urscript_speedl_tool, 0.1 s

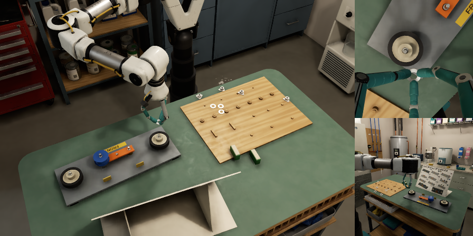R -91 953 883, -1 100 4, -55 -4 84, 12, tips 0 -12 199, 11 6 200, -11 7 200. Base. Camera 1066, -2 73 68, 100 2 0

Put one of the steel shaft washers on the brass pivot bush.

speedl(in_tool([0.235, 0.001, 0.015, 0.09, 0.02, 0.00]), a=5)
rq_move(255)
set_thumb([0.000, 0.000, 0.000])
set_index([0.000, 0.000, 0.000])
set_middle([0.000, 0.000, 0.000])
set_base([0.000, 0.000, 0.00])
